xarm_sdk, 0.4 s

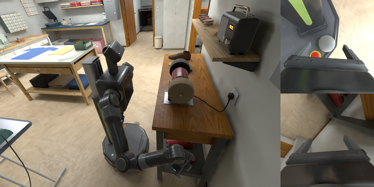R 569 -428 750, 29 19 -94, 59 73 33, 110. L -136 173 315, -25 -47 -84, -88 47 0, 110. Camera 459 -817 1553, -22 78 -59, 97 20 -9
right.set_servo_cartesian([569.0, -427.8, 750.4, 160.6, 6.0, 138.8])
right.set_gripper_position(850)
left.set_servo_cartesian([-136.1, 173.1, 314.6, 180.0, -32.4, -117.8])
left.set_gripper_position(850)

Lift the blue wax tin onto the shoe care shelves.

right.set_servo_cartesian([569.0, -427.8, 750.2, 160.6, 6.1, 138.8])
left.set_servo_cartesian([-144.9, 156.7, 283.6, 179.8, -32.2, -117.8])
